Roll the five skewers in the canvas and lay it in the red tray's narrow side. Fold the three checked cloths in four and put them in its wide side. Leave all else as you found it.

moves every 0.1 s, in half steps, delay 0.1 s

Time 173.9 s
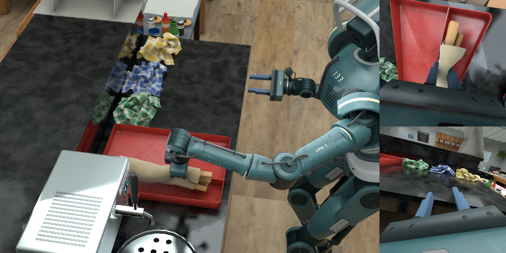C542 R556830679401503515512459590047e684844668 L494817549505593537487538408021e564780518

L501514498
hold
hold
hold
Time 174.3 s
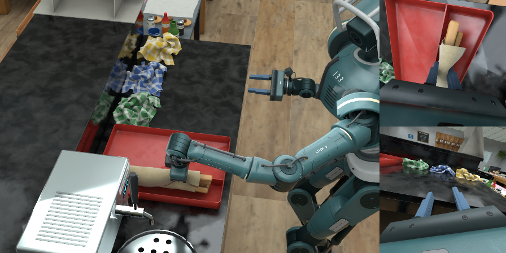C542 R556830679401503515512459590047e684844668 L494820548505593537487538408021e565782518

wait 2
L500508500503500499500
L499518497508500498500
L498522492511500498500
L498520492513500499500
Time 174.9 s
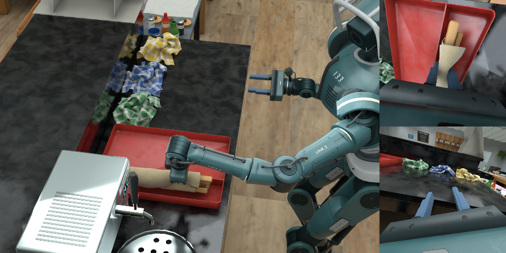C542 R556830679401503515512459590047e684844668 L494822548505591540487540409021e565783517

L498520492514500497500
L498522492512500496500e501506503
L499524494511500498500
L498522489506498499504
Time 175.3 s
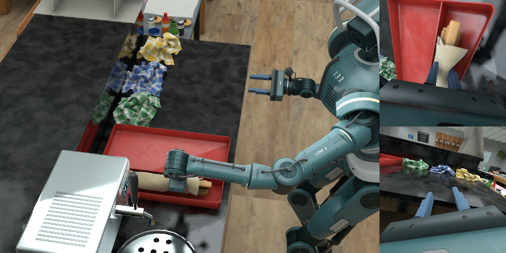C542 R556830679401503515512459590047e684844668 L494825547507586550487551415024e565785518

L498516492507500500504
L499514494508500498500
hold
hold
